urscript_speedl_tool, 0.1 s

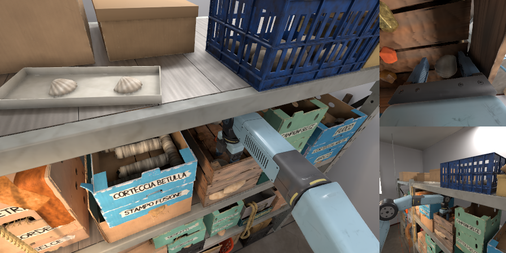R 163 582 478, 0 100 0, 44 1 -90, 72. Camera 1836, 3 66 75, 100 -4 0

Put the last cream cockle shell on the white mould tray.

speedl(in_tool([-0.065, -0.002, 0.002, -0.04, -0.01, 0.00]), a=5)
rq_move(59)
